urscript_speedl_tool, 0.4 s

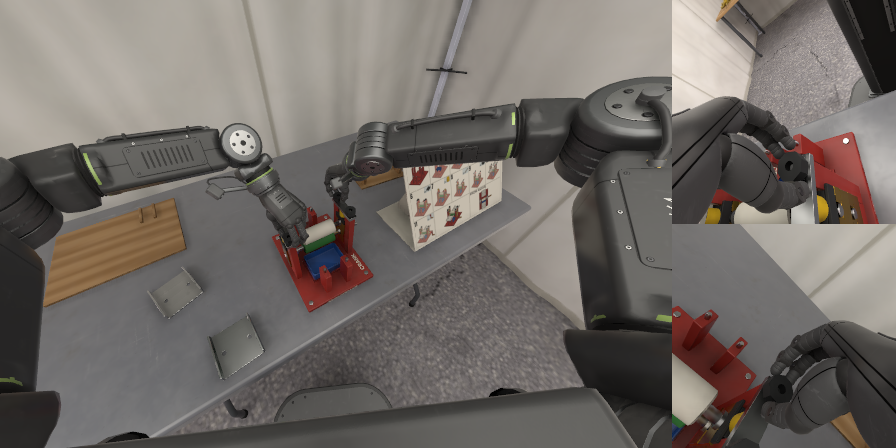R 5 403 430, 1 100 -2, -55 2 83, 23, tips 11 22 104, 21 57 105, 4 57 104, -8 33 52, -18 33 46. L -102 403 300, 0 100 0, -81 0 59, 30, tips 12 -18 104, 20 -61 105, 5 -61 105, -8 -34 55, -17 -33 50. Base. Camera 1330, 0 77 64, 100 0 0

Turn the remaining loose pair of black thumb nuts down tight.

speedl(in_tool([0.000, 0.000, -0.001, 0.00, -0.02, -1.85]), a=5) # right
rq_move(175) # right
set_thumb([0.001, 0.003, 0.003]) # right
set_index([-0.004, 0.000, 0.002]) # right
set_middle([0.002, 0.002, 0.003]) # right
set_ring([0.000, 0.002, 0.010]) # right
set_little([-0.001, 0.000, 0.010]) # right
speedl(in_tool([0.000, -0.001, 0.000, 0.00, 0.00, 0.00]), a=5) # left
rq_move(158) # left
set_thumb([0.000, 0.000, 0.000]) # left
set_index([0.000, 0.000, 0.000]) # left
set_middle([0.000, 0.000, 0.000]) # left
set_ring([0.000, 0.000, 0.000]) # left
set_little([0.000, 0.000, 0.000]) # left
set_base([0.000, 0.000, 0.000])
